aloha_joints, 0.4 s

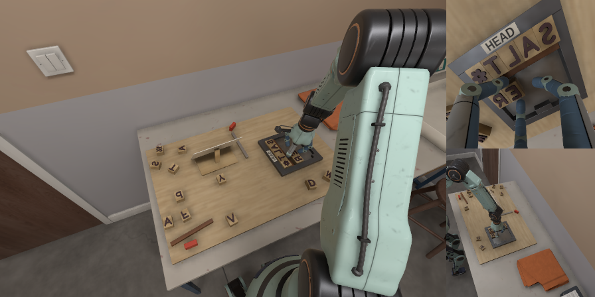R joints 36 36 106 15 30 11, 397 -288 47, 8 1 -100, 50 -87 3, 47, tips 0 -31 147, 26 16 146, -27 16 147. Torso joints 287. Base. Camera 41 180 711, 56 -25 -79, -40 -92 0
[0.630, 0.622, 1.856, 0.262, 0.517, 0.198, 0.33, 0.000, -0.031, 0.147, 0.026, 0.016, 0.146, -0.027, 0.016, 0.147, 0.287, 0.000, 0.000, 0.000]

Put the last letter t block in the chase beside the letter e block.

[0.584, 0.585, 1.770, 0.207, 0.630, 0.287, 0.37, 0.000, -0.034, 0.147, 0.029, 0.018, 0.146, -0.030, 0.017, 0.147, 0.287, 0.000, 0.000, 0.000]
